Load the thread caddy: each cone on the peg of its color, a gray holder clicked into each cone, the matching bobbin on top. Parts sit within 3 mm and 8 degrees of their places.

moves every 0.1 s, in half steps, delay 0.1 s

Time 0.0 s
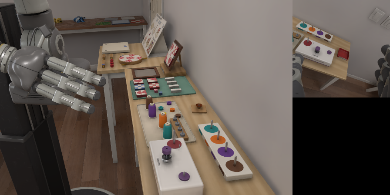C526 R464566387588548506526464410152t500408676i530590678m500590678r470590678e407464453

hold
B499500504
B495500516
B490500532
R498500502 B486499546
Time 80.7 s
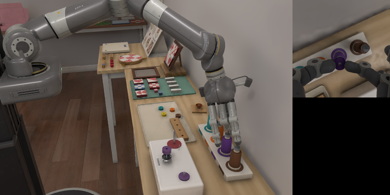C526 R567625434530594485465496407016t500477658i530596676m500516660r470594676e476528506

hold
hold
R499500502
hold
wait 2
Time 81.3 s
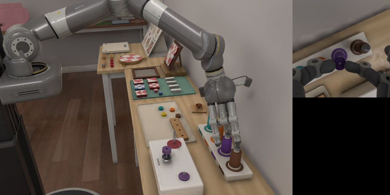C526 R567625434530594485465496407016t500477658i530596676m500516660r470594676e476528506

hold
R499504498
R499508496
R499512496
R501512498
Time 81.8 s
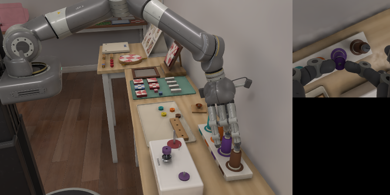C526 R567626433530594484465496407016t500477658i530596676m500516660r470594676e476529506

R500510500
R500510500
R500510500
R500510500
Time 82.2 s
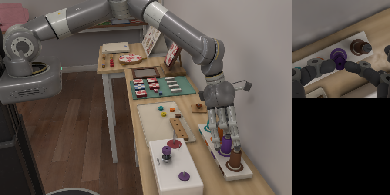C526 R567628433530594485465496407016t500477658i530596676m500516660r470594676e477530505

R500510500
R498510499
R500508500
R500504500
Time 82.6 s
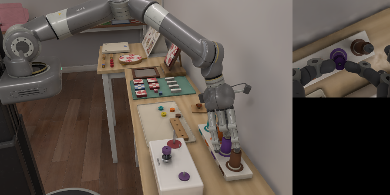C526 R567631433530594485465496407016t500477658i530596676m500516660r470594676e477531505

hold
hold
R500502500t500505497m500493497
Rt500501500m500499500
R500500500t500499500m500501500
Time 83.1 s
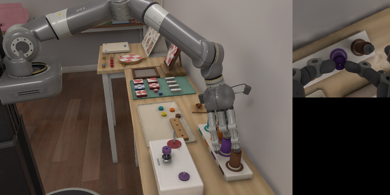C526 R567631433530594485465496407016t500477658i530596676m500516660r470594676e477531505

R500496500t500497500m500503500
R500482500t500495500m500504500
R497466503t500492500i500511494m500510500r500511494
R485458523t500495500i500517490r500520489
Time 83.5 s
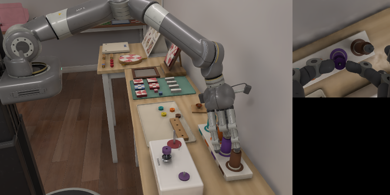C526 R567630433530594485465496407020t500475658i530596676m500519660r470594676e477530505

R473460544i500518489
R460482568i500516489r500514491e466472561
R452504582i500513490r500512491e461482572
R450518588i500509493r500510492e457484571
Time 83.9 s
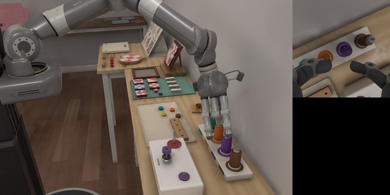C526 R561622442530594485465496407033t500470658i530615665m500527660r470614665e471523514

R449522585i500506495r500507494e455488568
R449522585e455492564
R451524586e451494561
R451526586r500501499e452498559
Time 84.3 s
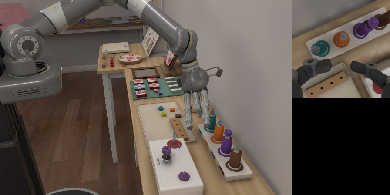C526 R550627461530594484465496407034t500470658i530624658m500527660r470624658e461520529

R449526585e451500557
R449526583e447502556
R449528583e445506553
R451528584e444508551
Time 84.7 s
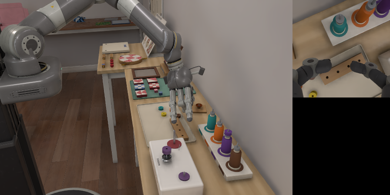C526 R539632480530594484465496407034t500470658i530623658m500527660r470624657e449519542

R451528584e443510548
R451528586e441512548
R451528586502500501500e439514545
R449528583e438516541
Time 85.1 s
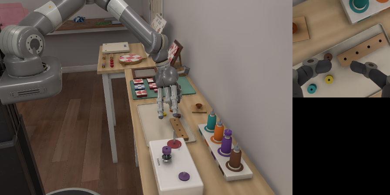C526 R528638499530594484464496407034t500470658i530623658m500527660r470624657e436521554

R450530581e437520538
R452530582
R458530575
R472534546
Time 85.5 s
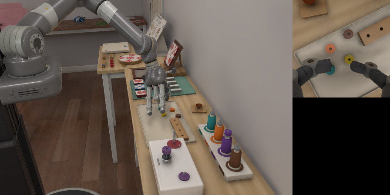C526 R517645518530594485464497407034t500470658i530623658m500527660r470624657e421526562

R489536516
R499524502
hold
hold
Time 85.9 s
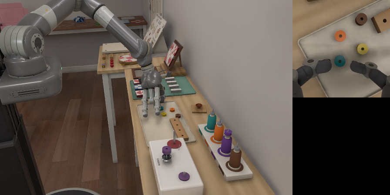C526 R513652524530594485464496407034t500470658i530623658m500527660r470624657e418530565

hold
R502512499t500505500m500496500
R503524497499500502500m500495500
R503520497t500505500m500495500
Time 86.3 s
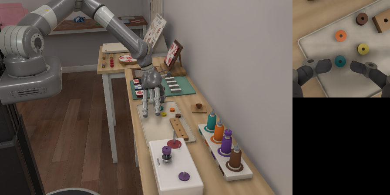C526 R513653524530594485464497407033t500470658i530623658m500527660r470624657e418530565

R501510498t500504500m500495500
Rm500495500
R500500500t500503499m500495500
Rt500504499m500495500
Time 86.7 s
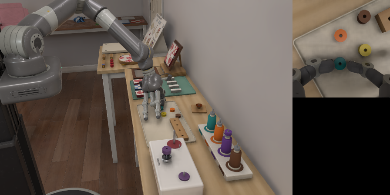C526 R514656523529595485464496407021t500476659i530623658m500520660r470624657e420532565

Rm500495500
Rt500501500m500498500
Rt500501498i500500499m500496497r500499502
R500494500t500504497i500497503m500491495r500495504
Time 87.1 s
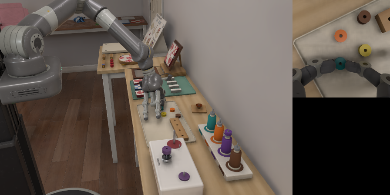C526 R514656523529595485464496407016t500478658i530623658m500517661r470624657e420532565

R501488498t500506496i500493506m500488493r500493506
R506476493i500492506m500489494r500492506
R515466484t500508496i500491507m500488494r500492506
R534460462i500493505r500492506e528482483
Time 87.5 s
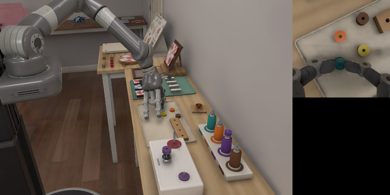C526 R514653523529594485465496407016t500477658i530617664m500517660r470618662e420531565

R551460444i500493505r500492505e546484476
R560460436i500496503r500492505
R560460434i500497502r500492505
R561460432i500499500r500492505
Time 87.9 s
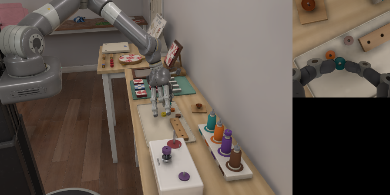C526 R524644512529595485465496407016t500477658i530609670m500516660r470609669e429526560

R562460435r500492505
R562462435r500491504
R560462434
R561462432e552498457
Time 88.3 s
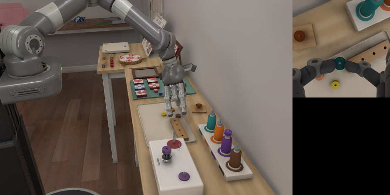C526 R538635498529595485465496407016t500477658i530602674m500516660r470599674e442523550

R561462432501500498500e552502455
R562464435
R562462435
R560466434
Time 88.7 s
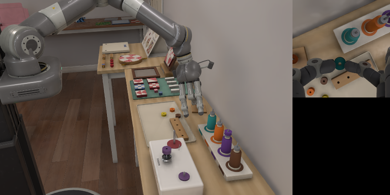C526 R552627483529595485465496407016t500477658i530602674m500516660r470595676e454523540

R555474439
R534500462
R512522487
R502520501
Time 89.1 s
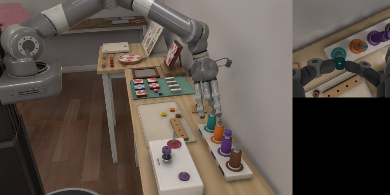C526 R563623470529595485464496407016t500477658i530602674m500516660r470595676e463525529

hold
hold
hold
R499500502
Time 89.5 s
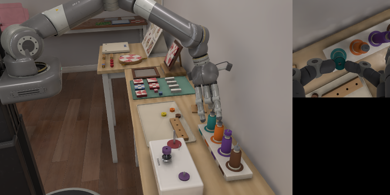C526 R563625470529594485464496407016t500477658i530602674m500516660r470595676e464526529

R499504502
R498506501
R498508501
R499510502
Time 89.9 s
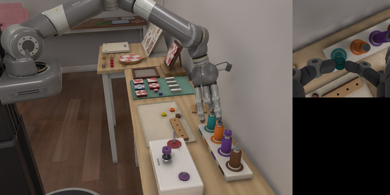C526 R563626470529594485464496407016t500477658i530602674m500516660r470595676e464526529

R500510500
R501510498
R500510500
R500512500
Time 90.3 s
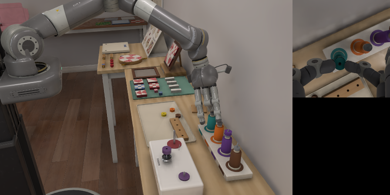C526 R563628471529594485464496407016t500477658i530602674m500516660r470595676e464527529

R500510500
R500510500
hold
R500504500
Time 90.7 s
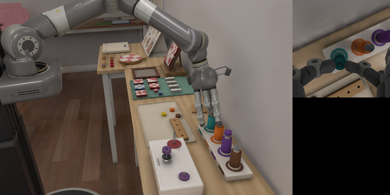C526 R563631471529594485464496407016t500477658i530602674m500516660r470595676e464528529

hold
hold
hold
Ri500506497r500499501
Rt500504498i500503498m500494497r500500501
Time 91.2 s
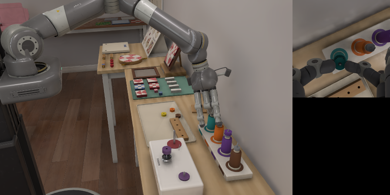C526 R563631471529594485464496407016t500477658i530602674m500516660r470595676e465528529

Rt500499500i500499500m500500501r500500499
Rt500498500i500496502m500502500r500500499
R500496500t500497500i500499501m500503500
R500480500t500495500i500503499m500507500r500504498
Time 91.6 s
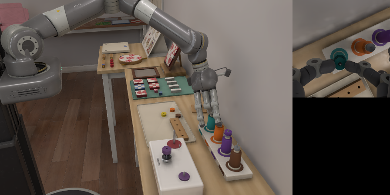C526 R563631471529594485464496407017t500476658i530602674m500517660r470594675e465529529

R497468503500502500500t500494500i500512492m500510500r500516492
R478478527500514500500i500510493r500517491e476502535
R459496555500526500500i500515489r500520488
R450514573500532500500t500499500i500512491
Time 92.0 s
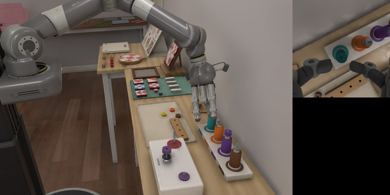C526 R559627474528594483458497409032t500471658i530609670m500527660r470609668e462527532

R446526574499534502500i500508494r500510493
R444534573499534502500i500505495r500507494
R445536576499534502500i500505495
R445538576499534502500r500503497
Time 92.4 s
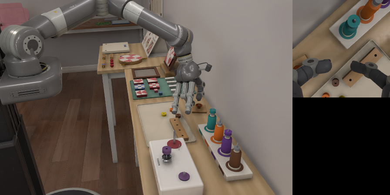C526 R547632491523595477436497423034t500470658i530618663m500528660r470622659e450534548

R448538574498534499500i500509492e443556554
R446538574500536500500r500501499e445560549
R446540574499536502500
R448540573499534502500i500503497
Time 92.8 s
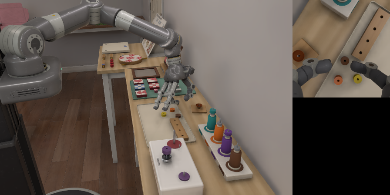C526 R535641507516594471418497444034t500470658i530623658m500528660r470624657e437545560

R452542565500530500500
R470542541500518500500
R487540515501506502500i500503497
R498526501
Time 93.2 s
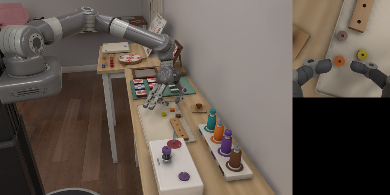C526 R526650519510594468409496459034t500470658i530622659m500528660r470624657e428555566

hold
R500498500500500500500
hold
hold
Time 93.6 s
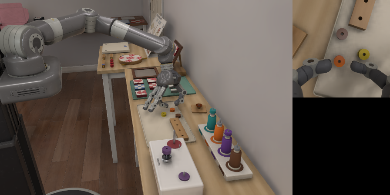C526 R526652519510594468409496460034t500470658i530622659m500528660r470624657e429557565

hold
hold
R501512498t500505500i500502498m500495500
R501522498501500498500
R501518498m500495500
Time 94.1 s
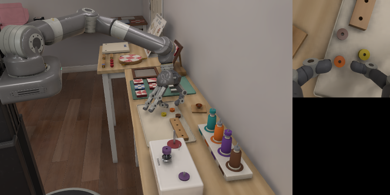C526 R526653519510594468409496460033t500471658i530622659m500527660r470624657e429557565

R500510500t500503500i500503497m500495500
Rt500503500m500495500
Rm500495500
Rt500503500m500495500
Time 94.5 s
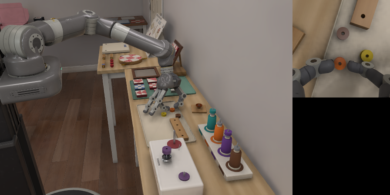C526 R526656519510594469409497460021t500475658i530621660m500520660r470624657e429559565

Rt500504500m500495500
Rt500501500m500498500
Rt500501498i500503497m500496497r500499502
R500494500t500504497i500499501m500491495r500496504
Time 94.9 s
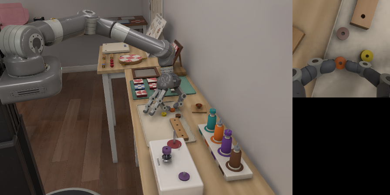C526 R526656519510594469409497460016t500478659i530621660m500517661r470624657e429559565

R501486498t500506496i500495504m500488493r500493506
R505474489i500493506m500489494r500493506
R513464477t500509496i500492506m500488494r500492506
R528456452i500493505r500492506
